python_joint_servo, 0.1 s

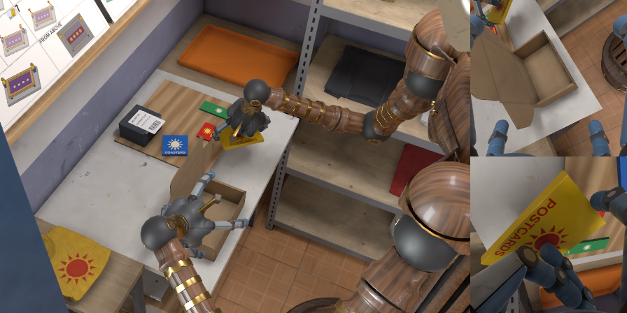R joints 90 27 -93 115 12 -104 66, 567 -429 146, 17 -25 -95, 52 -80 31, 0, tips 0 34 118, 81 0 181, 0 -2 161, -82 0 181. L joints 58 48 -84 109 93 -82 47, 559 54 314, -20 -72 -67, -98 8 20, 195, tips 0 110 179, 110 0 179, 0 -110 179, -110 0 179. Torso joints 575. Base. Camera 367 880 1555, 10 -64 -76, -97 -24 7
right.servo_j([1.565, 0.469, -1.623, 2.010, 0.202, -1.814, 1.156])
right.gripper.move(0.000)
right.move_thumb(0.000, 0.034, 0.118)
right.move_index(0.081, 0.000, 0.181)
right.move_middle(0.000, -0.002, 0.161)
right.move_ring(-0.082, 0.000, 0.181)
left.servo_j([1.015, 0.846, -1.466, 1.907, 1.620, -1.438, 0.813])
left.gripper.move(0.195)
left.move_thumb(0.000, 0.110, 0.179)
left.move_index(0.110, 0.000, 0.179)
left.move_middle(0.000, -0.110, 0.179)
left.move_ring(-0.110, 0.000, 0.179)
torso.move(0.575)
base.move(0.000, 0.000, 0.000)

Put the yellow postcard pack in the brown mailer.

right.servo_j([1.676, 0.522, -1.829, 2.117, 0.251, -1.811, 1.154])
right.move_thumb(0.000, 0.034, 0.121)
right.move_index(0.069, 0.000, 0.181)
right.move_middle(0.000, -0.010, 0.155)
right.move_ring(-0.069, 0.000, 0.181)
left.servo_j([1.013, 0.847, -1.465, 1.906, 1.619, -1.437, 0.814])
